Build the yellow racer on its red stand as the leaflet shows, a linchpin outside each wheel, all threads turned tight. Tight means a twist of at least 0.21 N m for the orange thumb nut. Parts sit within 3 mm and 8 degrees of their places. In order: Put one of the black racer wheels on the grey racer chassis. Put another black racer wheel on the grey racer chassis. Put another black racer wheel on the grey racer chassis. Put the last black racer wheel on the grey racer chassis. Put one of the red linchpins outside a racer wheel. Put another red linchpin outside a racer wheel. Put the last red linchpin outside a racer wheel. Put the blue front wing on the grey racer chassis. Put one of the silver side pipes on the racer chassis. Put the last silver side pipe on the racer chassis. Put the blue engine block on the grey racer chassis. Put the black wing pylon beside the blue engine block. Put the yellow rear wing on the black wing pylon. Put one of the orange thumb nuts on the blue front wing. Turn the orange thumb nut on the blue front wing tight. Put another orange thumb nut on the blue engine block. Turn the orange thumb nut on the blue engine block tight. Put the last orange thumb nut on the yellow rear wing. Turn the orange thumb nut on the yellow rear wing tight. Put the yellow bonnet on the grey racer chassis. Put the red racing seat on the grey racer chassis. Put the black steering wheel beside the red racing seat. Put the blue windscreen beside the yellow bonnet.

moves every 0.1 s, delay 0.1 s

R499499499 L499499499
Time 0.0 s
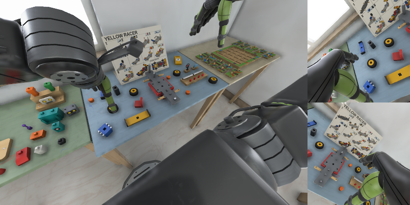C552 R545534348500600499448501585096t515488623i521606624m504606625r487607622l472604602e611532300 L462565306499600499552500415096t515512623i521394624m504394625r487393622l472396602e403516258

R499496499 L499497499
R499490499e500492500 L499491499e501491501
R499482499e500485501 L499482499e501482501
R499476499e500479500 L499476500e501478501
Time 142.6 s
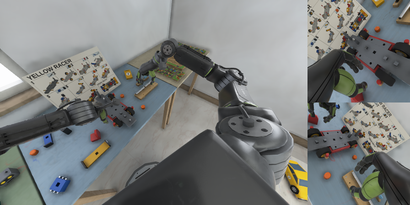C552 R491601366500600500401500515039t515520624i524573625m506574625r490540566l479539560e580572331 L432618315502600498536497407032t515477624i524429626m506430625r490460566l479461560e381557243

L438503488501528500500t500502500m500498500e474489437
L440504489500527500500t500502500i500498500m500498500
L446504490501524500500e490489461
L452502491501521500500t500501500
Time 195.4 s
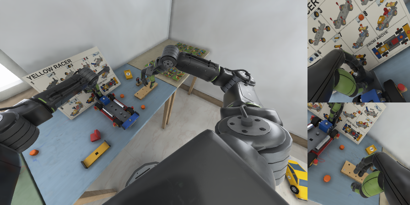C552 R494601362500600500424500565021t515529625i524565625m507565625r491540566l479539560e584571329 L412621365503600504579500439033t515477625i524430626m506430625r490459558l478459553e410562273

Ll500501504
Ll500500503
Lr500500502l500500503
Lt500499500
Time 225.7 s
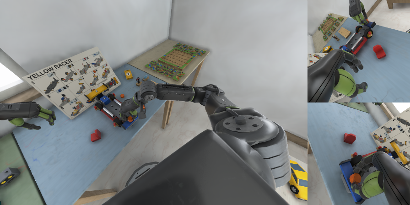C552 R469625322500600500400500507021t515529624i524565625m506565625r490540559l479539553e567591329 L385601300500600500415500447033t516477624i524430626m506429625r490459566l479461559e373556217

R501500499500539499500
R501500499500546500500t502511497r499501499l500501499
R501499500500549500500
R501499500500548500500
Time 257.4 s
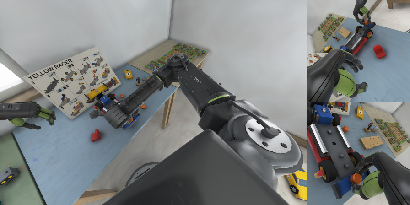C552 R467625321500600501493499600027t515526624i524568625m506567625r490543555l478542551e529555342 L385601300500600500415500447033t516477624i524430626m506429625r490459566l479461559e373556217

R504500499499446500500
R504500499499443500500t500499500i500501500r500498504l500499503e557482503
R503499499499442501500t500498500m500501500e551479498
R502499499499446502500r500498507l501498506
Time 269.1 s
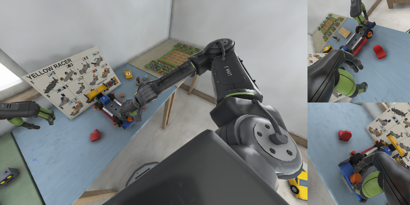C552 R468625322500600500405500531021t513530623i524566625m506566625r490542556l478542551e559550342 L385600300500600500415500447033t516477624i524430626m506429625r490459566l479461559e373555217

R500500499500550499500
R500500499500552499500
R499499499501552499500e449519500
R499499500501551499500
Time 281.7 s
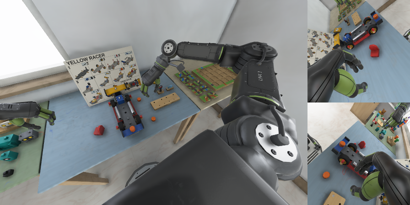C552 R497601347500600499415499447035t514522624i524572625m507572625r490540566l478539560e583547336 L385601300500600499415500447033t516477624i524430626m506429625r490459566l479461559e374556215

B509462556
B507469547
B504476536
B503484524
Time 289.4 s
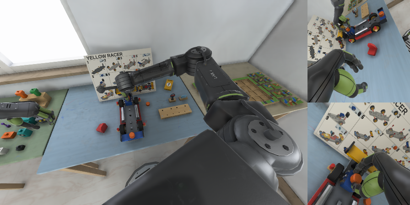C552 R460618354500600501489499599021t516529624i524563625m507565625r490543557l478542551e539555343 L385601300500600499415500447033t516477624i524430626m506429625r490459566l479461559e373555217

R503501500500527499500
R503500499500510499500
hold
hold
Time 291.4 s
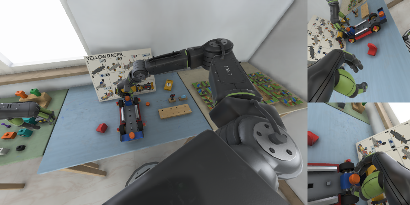C552 R461616354502600501403502522032t515523624i524570625m507570625r490542563l478539557e557548342 L385601300500600500415500447033t516477624i524430626m506429625r490459566l479461559e373554217

R501498502500469500500r500500502l500500502e495507501 Le500500502
R501498501501467500500r500500502
R500498499501463500500r500499501l501500502e484515502
R500498499500460500500r500499501 Le501504500
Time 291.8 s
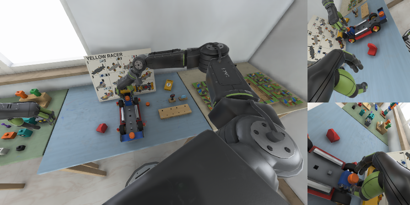C552 R461616354502600501404502471032t515523624i524570625m507570625r490541565l478539559e554553342 L385601300500600499415500447033t516477624i524430626m506429625r490459566l479461559e373554217

R500498500500456500500
R500499500500452499500
R500499500501449499500
R500499499501448499500
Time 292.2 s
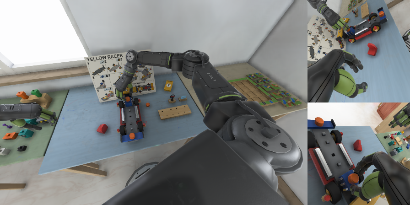C552 R461617354501600501447501415032t515523624i524570625m507570625r490541566l479539560e536559342 L385603300500600499415500447033t516477624i524430626m506429625r490459566l479461559e373557217

R501501499501453499500
R501501500501459499500
R501500500501473498500
R501499500501489498500
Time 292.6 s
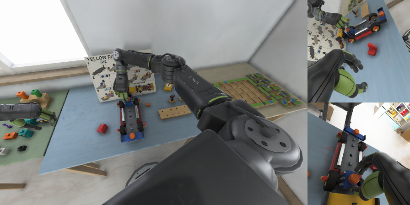C552 R461618354501600500503500400032t515523624i524570625m507570625r490541566l479539560e517560337 L385602300500600500415500447033t516477624i524430626m506429625r490459566l479461559e373557217

hold
hold
hold
hold
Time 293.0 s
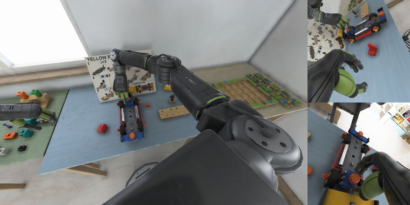C552 R461618354502600501505501400032t515523624i524570625m507570625r490541566l479539560e515560337 L385602300500600500415500447033t516477624i524430626m506429625r490459566l479461559e373557217

R502502499499500501500i500501500
R502505499498500501500t500505500i500499500m499498500r500500499l500500499
R502506499t500503500i500497500m500497500r500499500l500499500
R502504499i500499500m500499500
Rt500506499i500497500m500497499r500500498l500500498
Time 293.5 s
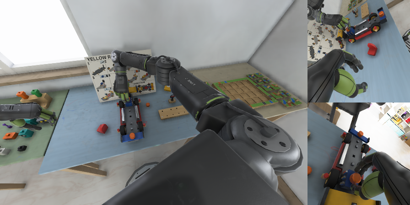C552 R461620354501600499505499400027t516526624i524569625m506569625r490540566l479539560e515561336 L385602300500600500415500447033t516477624i524430626m506429625r490459566l479461559e373557217

R502500500t500511497i499495499m500495498r500500497l501500497
Rt501511497m500494498r500500497
Rt501509498i499494499m500493499r500500497l501501497
Rr500500497l501500497
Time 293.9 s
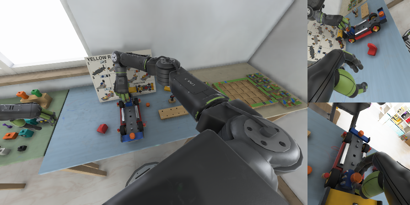C552 R461621354501600499505499400022t515531623i523568625m507568624r490540563l479539557e515561336 L385602300500600500415500447033t516477624i524430626m506429625r490459566l479461559e373557217

R502499499500502500500m499493498r500500497l500500498
R502500500500516500500i500495499r500500497l500500498
R502500500500531500500t501510497l500501498
R502500500500542500500t501511497i500494499m500493498r500501498e547502513
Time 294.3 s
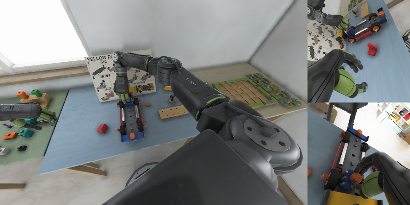C552 R461621354501600499488499401021t516530623i524567625m506567625r490540559l479539553e523563339 L385602300500600500415500447033t516477624i524430626m506429625r490459566l479461559e373557217

R502500500500549500500
R502499499500551501500l500501499
R501500499501551501500r499501499
R501500499500547501500e543491500
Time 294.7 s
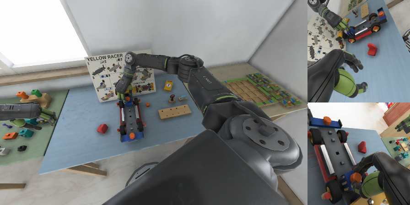C552 R461621354502600500425501434021t516531623i524566625m506567625r491541557l479540552e546562342 L385602300500600500415500447033t516477624i524430626m506429625r490459566l479461559e373557217

R501499499500543501500e531481500
R501500499500538501500r500501499l500501499
R501500499500534501500
R501500499500531500500
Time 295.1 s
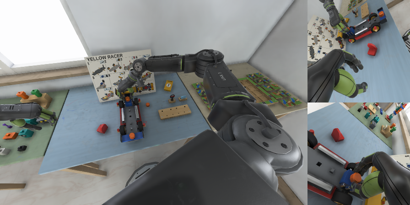C552 R461621354501600500400501491021t516530624i524566625m506566625r490542556l478541551e557554342 L385602300500600500415500447033t516477624i524430626m506429625r490459566l479461559e373557217

R501500498500530500500
R501500498500532500500e501501500 Le500500502
R500500498500535500500
R500500498500537500500
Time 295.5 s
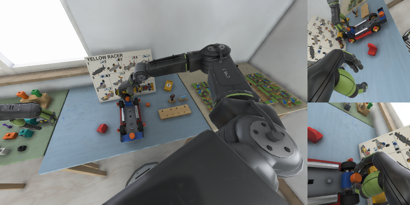C552 R461620354502600501408501538021t515530624i524566625m506566625r490542556l478542551e557553342 L385602300500600499415500447033t516477624i524430626m506429625r490459566l479461559e373557217

R500500498500542500500
R500500499500548500500
R500500499500551500500e459507501
R500500499500551499500
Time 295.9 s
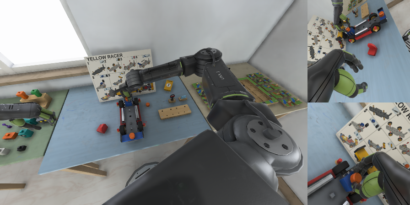C552 R460620354500600501451500587021t515530623i524566625m506566625r490542556l478542551e546557343 L385602300500600500415500447033t516477624i524430626m506429625r490459566l479461559e373556217

R499500500500546499500
R500500500500538499500t502509498i499496499m500495498r500501500e464509496
R501499499500523499500t501503500i500499500m500498500
R501499499500506499500t500499500i500502500m500502500r500499500
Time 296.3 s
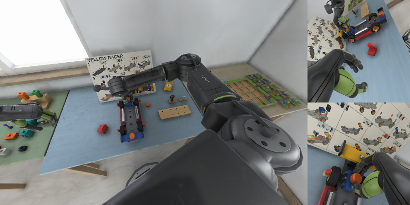C552 R460620354500600501511499599021t514530624i524565625m506566625r490542556l478542551e532560342 L385603300500600500415500447033t516477624i524430626m506429625r490459566l479461559e373557217

R501497499499486499500t500497500i500504500m500503500r500499500
R502494499499469500500t501497500i500504500m500504500e527490504
R503494499500457500500e539487504
R503498499500451500500t500498500m500501500r500499502l500499501e542493501
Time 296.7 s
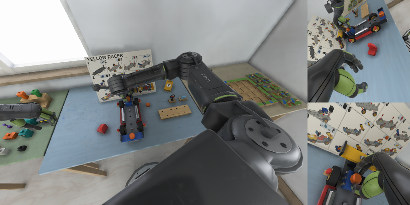C552 R460619354501600501482500598028t515527624i524570625m506570625r490542556l478542551e542557343 L385603300500600500415500447033t516477624i524430626m506429625r490459566l479461559e373557217

R502500500499450500500t500498500 Le500501502
R502500500499451501500l500500501e533491498
R502500500500457501500r500500502l500500503
R501496501500463501500t500499500e513488499
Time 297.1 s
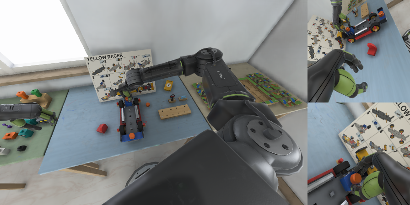C552 R461619354502600501420501560031t515525624i524570625m506571625r490541558l478541552e556553342 L385602300500600499415500447033t516477624i524430626m506429625r490459566l479461559e373556217

R502499501499466500500r500500502l500500503e506492500
R501498502500468501500t500499500r500500502
R500498502500469501500l501498503
R500499501500469500500t500499500r500500502l501498503e496518500
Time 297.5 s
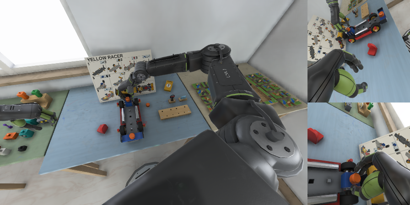C552 R461620354502600501401502513032t515524624i524570625m506571625r490541561l478541556e557553342 L385603300500600500415500447033t516477624i524430626m506429625r490459566l479461559e373557217

R500499500500466500500r500500502l501499503e489530500
R501499500500461500500r500500502e482532499
R501499500500457501500r500500502
R501500500500453500500r500500502l500500501
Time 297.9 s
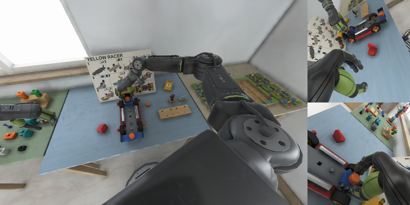C552 R461619354501600500409501458032t515523624i524570625m506571625r490541563l479539559e550564342 L385602300500600500415500447033t516477624i524430626m506429625r490459566l479461559e373556217

R500500500500450500500r500500502
R500500500500449500500
R500502499501450500500e440493491
R500502499501455500500t501504500i499497500m500498500l500500499
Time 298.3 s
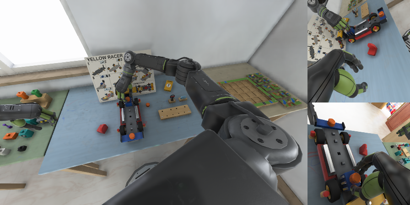C552 R461620354500600498462498407032t515523624i524570625m506571625r490540566l479539560e527564340 L385603300500600499415500447033t516477624i524430626m506429625r490459566l479461559e373557216

R501501501501464499500i499495500m500495500l501500500
R502500501501480499500i500495500
Rt500503500i500496500m500495500
Ri500500499
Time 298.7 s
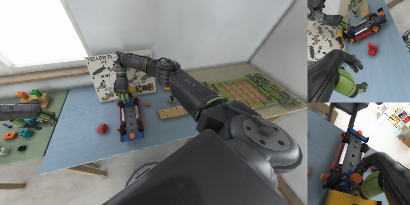C552 R461621354500600497504497400025t515527624i524567626m506566625r490540566l479539560e515563336 L385602300500600500415500447033t516477624i524430626m506429625r490459566l479461559e373556217

Rt500503501i500501500m501500500
Rt500503499i499496499m500497499
Rt501508498i499492499m500494498r500500497l500500498
Rt501511497i499490498m500491497
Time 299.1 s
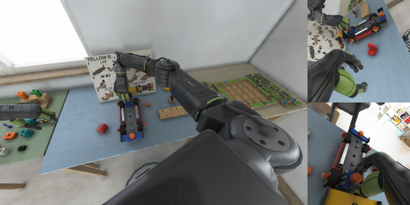C552 R461621354501600498504498400022t515529624i524566626m506566626r490540565l479539559e515563336 L385602300500600500415500447033t516477624i524430626m506429625r490459566l479461559e373556217

R502499500501503500500t501511497m500492497r500500497l500500497
R502500500501517500500r500500497e517499508
R502500500501532500500l501500498
R503499500500543500500r500500497l501501498
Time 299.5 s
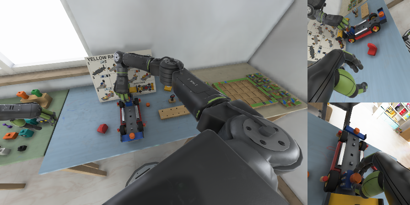C552 R461621354501600499480500402021t515529624i524565626m506565625r491540561l479539556e523563339 L385603300500600500415500447033t516477624i524430626m506429625r490459566l479461559e373556217

R503500500500550501500i499493498l500501498
R502499500501552501500r499500497l500500498e557500507
R502499500500551501500l500500498
R502499500500547501500
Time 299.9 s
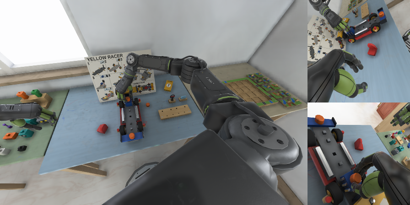C552 R461621354502600500418501443021t515529624i524565625m506565625r490540558l479540553e547564342 L385602300500600500415500447033t516477624i524430626m506429625r490459566l479461559e373556217

R502499499500542501500t502511497r500501498l500501498e531483500
R502499499500539501500
R502499499500535501500
R502499498500532501500r500502499l500501499e507483500
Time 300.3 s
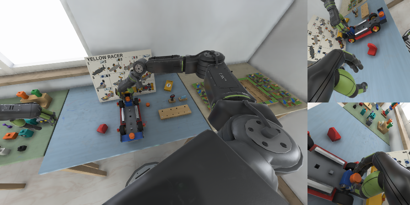C552 R461621354502600500400502498021t515529624i524565625m506565625r490541556l478541551e557556342 L385602300500600500415500447033t516477624i524430626m506429625r490459566l479461559e373556217

R502500497500531501500
R502500497500531500500
R501500497500532500500
R501500497500534500500
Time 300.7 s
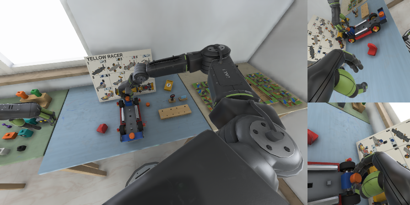C552 R461620354501600501411501545021t515529624i524565625m506565625r490543556l478542551e557552342 L385602300500600499415500447033t516477624i524430626m506429625r490459566l479461559e373556217

R501500497500540500500
R500500497500546500500t503511497i498493498e472505503
R500500498500550500500
R500500498500551500500
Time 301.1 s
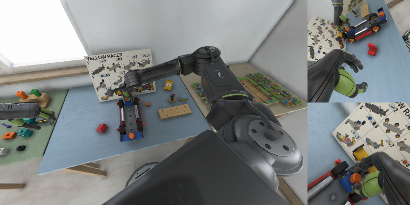C552 R460619354500600501458499591021t515530624i524565625m507565625r490543556l478542551e546554343 L385601300500600499415500447033t516477624i524430626m506429625r490459566l479461559e373556217

R500500499500547500500
R500499499500539499500e461506495
R500499498500524499500
hold
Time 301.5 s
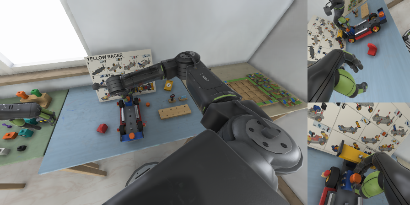C552 R460621354501600501513499599021t515529624i524565625m506565625r490543556l478542551e532559341 L385603300500600500415500447033t516477624i524430626m506429625r490459566l479461559e373556217

hold
hold
Rt502510497i499494498m500495498
Rt501504499i500498499m500498499
Rt500499500i500501500m500501500
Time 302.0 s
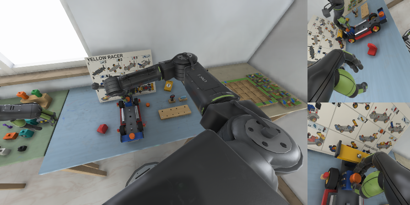C552 R460621353501600501514499599022t516529624i524566625m506566625r490543556l478542551e532559341 L385603300500600500415500447033t516477624i524430626m506429625r490459566l479461559e373557217

Rt500498500i500502500m500502500
R501499499500499500500i499500500m500501500
R501496500500486500500t500497500i500502500m500502500
R501494500500470500500t500497500i500503500m500503500
R502495500499459501500e537488504
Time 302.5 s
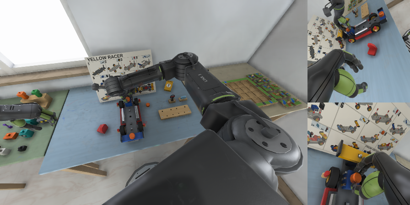C552 R460620354502600501499499600027t516526624i524568625m506568625r490543556l478542551e537558342 L385603300500600500415500447033t516477624i524430626m506429625r490459566l479461559e373557217

R502497500499452501500t500498500r500499502l500499501
R503498500500450500500m500502500r500498502
R502499500500451501500r500499502l500499501e533492498
R502500500499456501500r500500502l501500501
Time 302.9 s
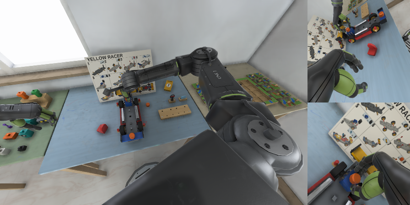C552 R460619354502600501433501574032t516524624i524571625m506571625r490541557l478541552e553553342 L385602300500600500415500447033t516477624i524430626m506429625r490459566l479461559e373556217

R501498501500464501500r500500503l501500501e513489498 Le500500502
R501498501500468501500r500499504l501499505
R501498502500469501500t500499501r500499504
R501498502500469501500r500499504l500499503
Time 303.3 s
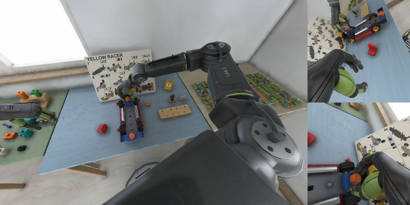C552 R461619354502600501404502527032t515524624i524571625m506571625r490540561l479540555e557550342 L385602300500600499415500447033t516477624i524430626m506429625r490459566l479461559e373556217

R501499501500469500500r500500503l500500502
R500499501500467500500l500500502e492528500
R500499500500462500500r500500502e485537499
R501500500500458500500l500500501
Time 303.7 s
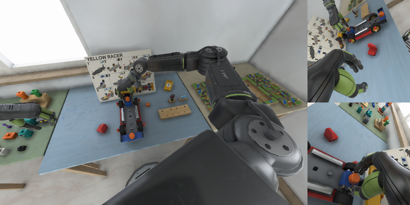C552 R461619355502600500403502478033t515523625i524571625m506571625r490540565l478540558e553561342 L385602300500600500415500447033t516477624i524430626m506429625r490459566l479461559e373556217

R501500500500454500500l500500501
R501499500500450500500
R500501499500448500500
R500502499500449500500t500503500i500497500m500496500e438494491
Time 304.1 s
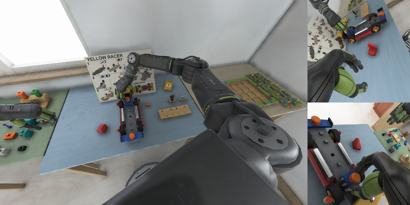C552 R461620354501600499442500419033t515523625i524571625m506571625r490540566l478539559e534565341 L385602300500600499415500447033t516477624i524430626m506429625r490459566l479461559e373556216

R501502500501454500500t500505499i500498500m500498500
R501501501501461500500i500497500m500497500
R502501500501476499500t500505500i500495500m500495500
Ri500495500
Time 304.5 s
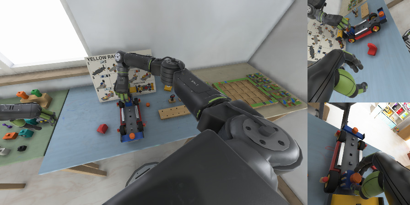C552 R461621353500600497502497400026t516527624i524568625m506568625r490540566l478539559e515563336 L385602300500600500415500447033t516477624i524430626m506429625r490459566l479461559e373556216

Rt500501500i500499500m500500499
Rt500506498i499497499m500498498r500500498l501500499
Rt501511496i499495498m500495497r500500497l501500497
R501499500501502500500t501512497i499494498m500493498
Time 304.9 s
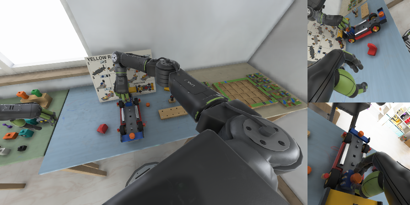C552 R461621354501600498505498400022t515529624i524566626m506567625r490540565l479539559e514563336 L385602300500600500415500447033t516477624i524430626m506429625r490459566l479461559e373556217

R501499500501514500500i499492498m500492498r500500497l500500497
R502499500500529500500t501511497r500500497e532500511
R503499500500541500500r500500497l500500498
R502499500501548500500r500500497l501501498
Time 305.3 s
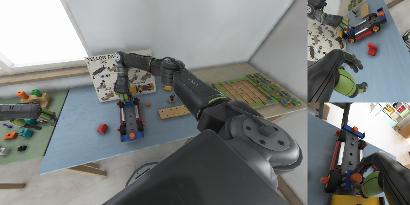C552 R461621354501600499475499403021t515530624i524565625m506566625r491540561l479540555e528563340 L385602300500600500415500447033t516477624i524430626m506429625r490459566l479461559e373556217

R502499500501551501500e557501508
R502499500500552501500r500501497l500501498
R502499499500548501500
R501499499500543501500e532484500
